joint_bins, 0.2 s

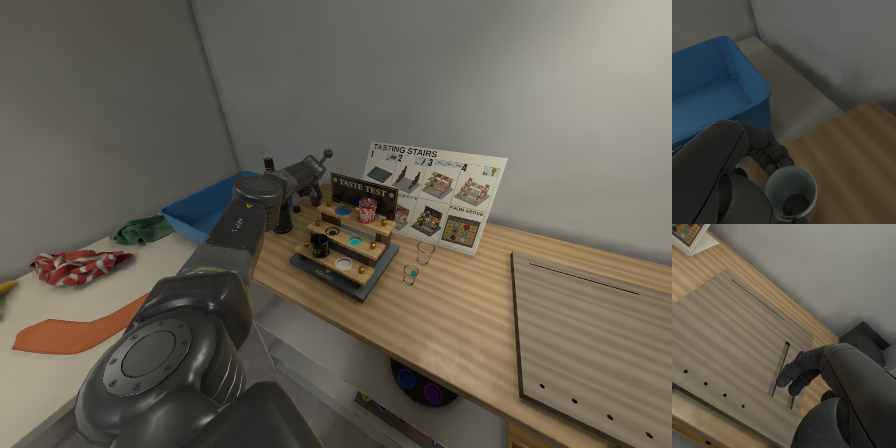R joints 122 82 -92 127 87 -73 33, 400 -299 234, 8 2 -100, 96 26 9, 61, tips 14 9 124, 24 85 126, 6 85 125, -10 40 66, -21 39 60. L joints 91 54 -106 29 69 -51 95, 581 734 56, 42 4 -91, 10 -99 0, 42, tips 15 -17 124, 24 -75 125, 6 -74 125, -10 -40 63, -21 -39 57. Torso joints 286. Base. Head 46 34. Camera 76 64 512, 55 59 -59, 72 -70 -3

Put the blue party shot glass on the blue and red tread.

128 128 128 128 128 128 128 164 128 128 128 128 128 128 128 128 128 128 128 128 128 128 128 137 132 129 136 124 120 128 73 128 128 128 128 128 128 128 128 128 128 128 127 128 128 126 128 128 128 128 128 128
